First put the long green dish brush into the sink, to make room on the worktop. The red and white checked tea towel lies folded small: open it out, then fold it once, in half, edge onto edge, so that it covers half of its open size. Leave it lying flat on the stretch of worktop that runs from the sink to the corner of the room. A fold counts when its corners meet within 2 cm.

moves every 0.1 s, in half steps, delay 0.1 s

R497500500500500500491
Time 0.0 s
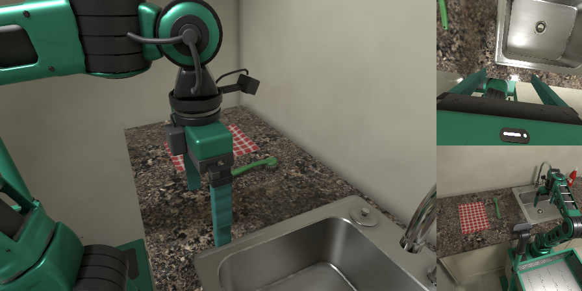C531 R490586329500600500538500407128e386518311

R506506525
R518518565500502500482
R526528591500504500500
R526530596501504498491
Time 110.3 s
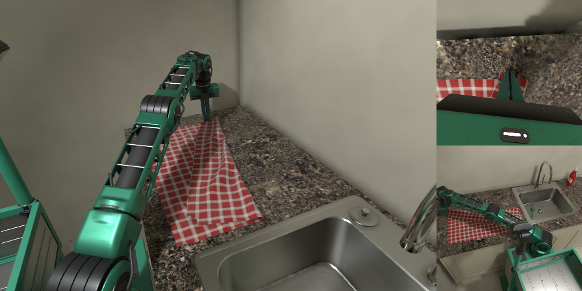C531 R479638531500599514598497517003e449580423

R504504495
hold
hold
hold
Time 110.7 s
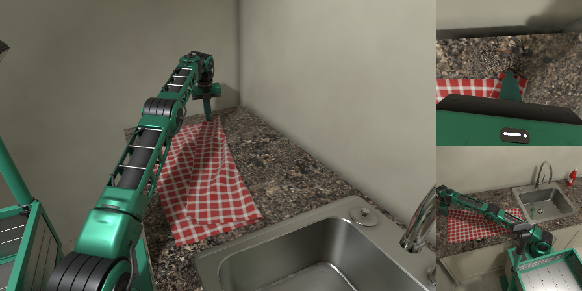C531 R481638531500599514598498518000e450582424

hold
R499484502514500498519e514466483
R500468500525500494524e520412455
R495464491521508493500e520426458
R495480491510522497528e510482487
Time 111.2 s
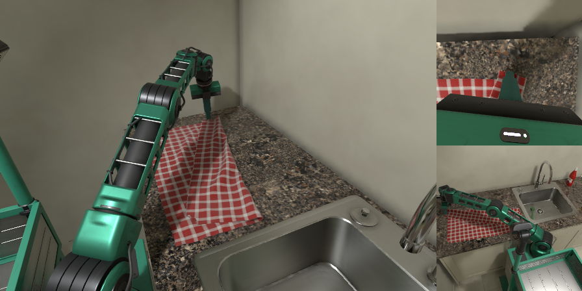C531 R481634531502597525598494516000e451570418

R494490495503530500500e500518510
R495494494500532503505e494530518
R495496494500532503500
R496496495500532503504
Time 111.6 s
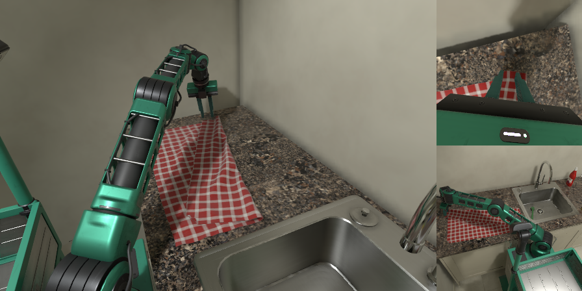C531 R480632530507596526600494494033e449565416

R495498494500532503500
R493498492500532503505
R493498492499532502500
R496498492499532502504
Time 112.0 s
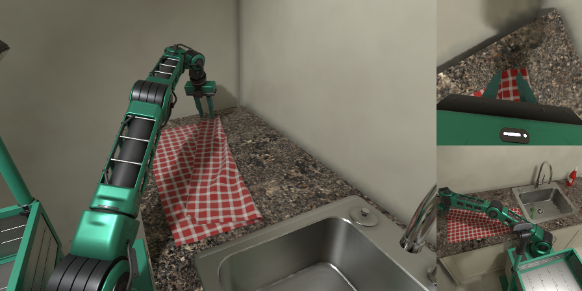C531 R480632530511596524595497470042e446567418

R493498492500532503500
R496500492500534503504
R493500492500532503500
R495498491500532503500
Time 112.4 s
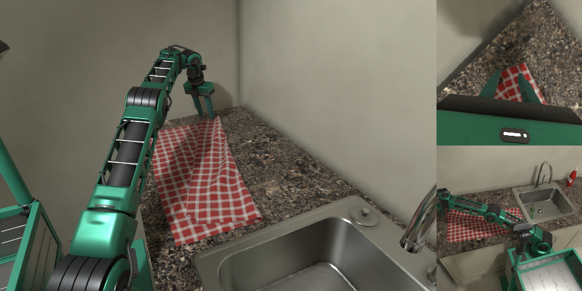C531 R479632529515597521585498447050e441572421

R495500491500524503500
R496500495500510500500
hold
hold
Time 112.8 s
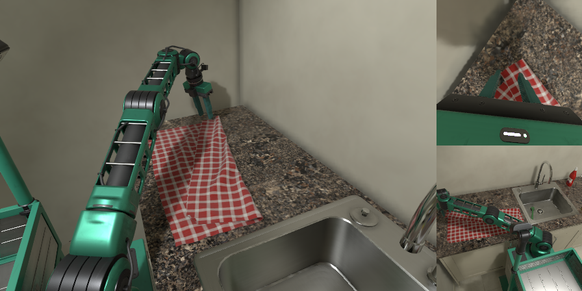C531 R479631528517597519577499436050e439575423

hold
R496516505498504499500
R497532510497508498500
R495536506497504498500e512560524
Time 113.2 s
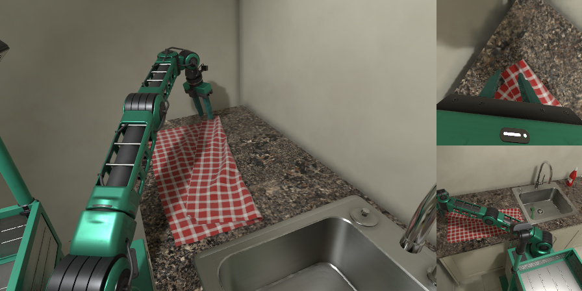C531 R479634529517597518575498434050e438577424

R497522500500502497489
R500512497500500500500
R499504494500500500478
R502502491
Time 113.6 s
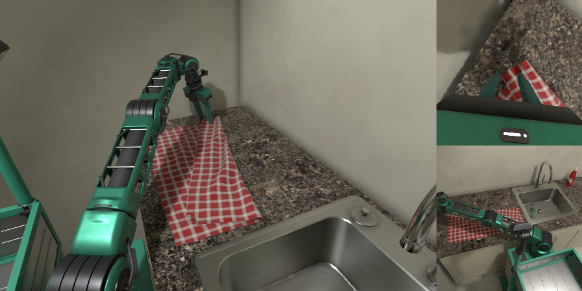C531 R479638530519597516574497433042e437583426

R502502491502500501490
R509500489503500502490
R509500489504500505491
R509502489507500508491
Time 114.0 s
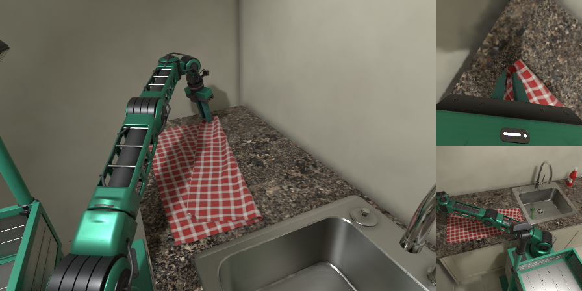C531 R480638529518597518574499433012e438581425

R507500488508500509494
R507502485505500506494
R505502486
R504502488
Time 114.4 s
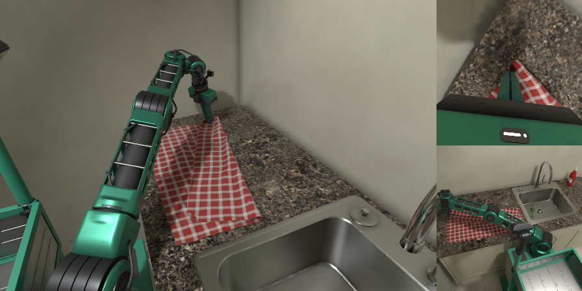C531 R482638527512597522574506433003e444577423

R503502490
hold
hold
R498502496
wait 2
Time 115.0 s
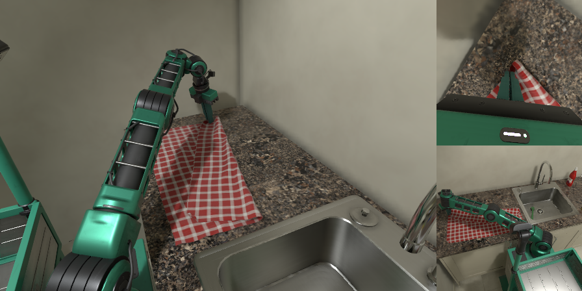C531 R483638526512597522574505433003e445576422

R476472489497494500500
R451442482494488501500
R434432477494486501500
R432446473493488502500e476486494
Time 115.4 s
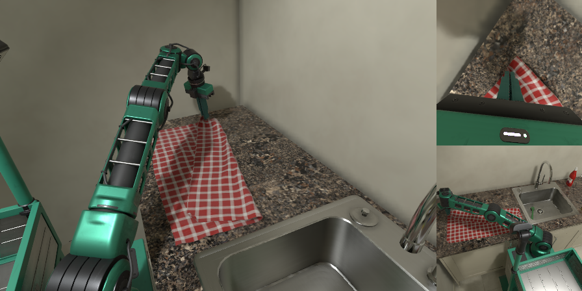C531 R477630524511597520578504437003e442572421

R424454471492488504500
R417466470490486503500
R417480466490486503500
R413488465492486504500
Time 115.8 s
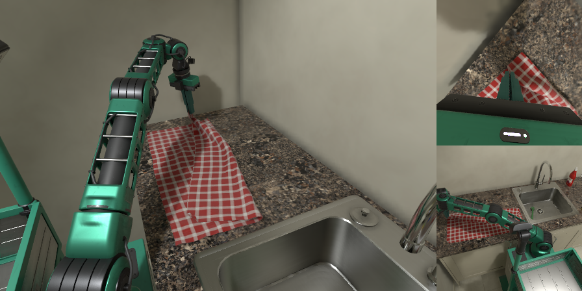C531 R460621518507599514584502445003e433564417

R414498464492486504500
R414510464492486504500e488490493
R415522462490486503500e492494497
R421530464492488501500e500496497
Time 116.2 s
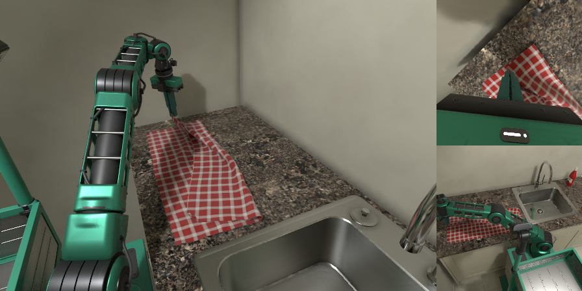C531 R442622511504600509589501454003e427557412

R429530465493488502500e508500499
R439530468493488502500e517498498
R447530474493490502500e521496496
R453530476495492504500
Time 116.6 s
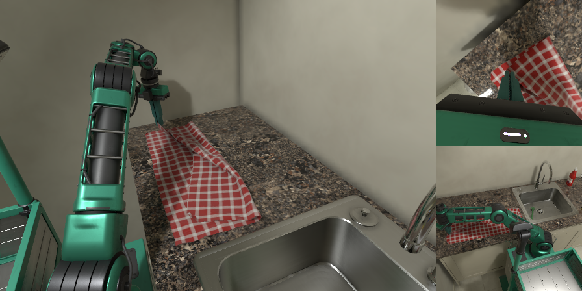C531 R427629504502600504593500463003e425553410

R459530478496494502500
R464528482496494502500
R474516488
R491506495
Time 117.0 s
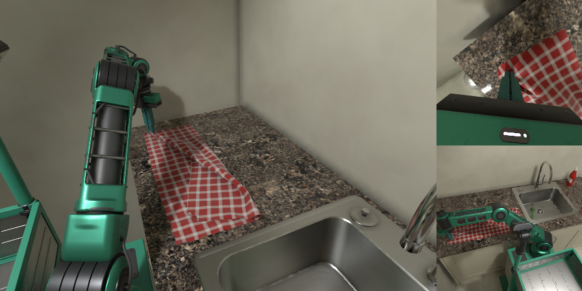C531 R419636500500600501595500467003e427552408

hold
hold
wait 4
R499500502
hold
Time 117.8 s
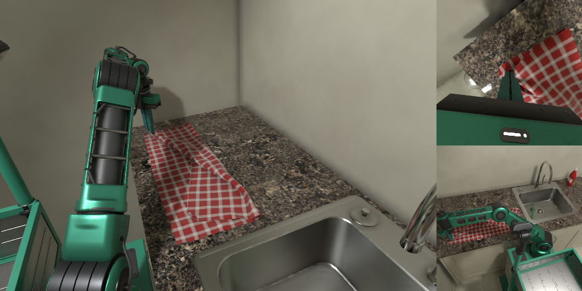C531 R419636500500600501595500467003e428552408

hold
hold
R496498502
R494498505500500500523
R494498505
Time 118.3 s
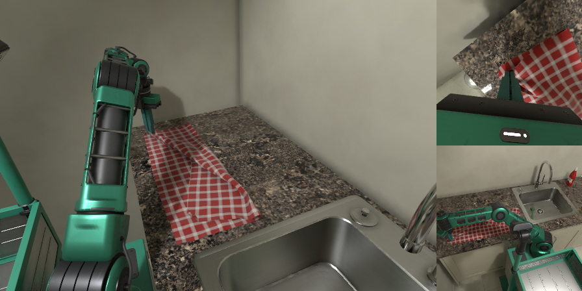C531 R419636500500600501594500467003e427552409

hold
hold
hold
hold
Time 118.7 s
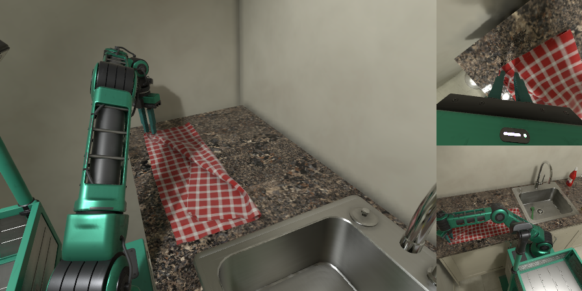C531 R418636501500600501595500467026e426553409

R494498501
R479494507
R463490512
R455494513
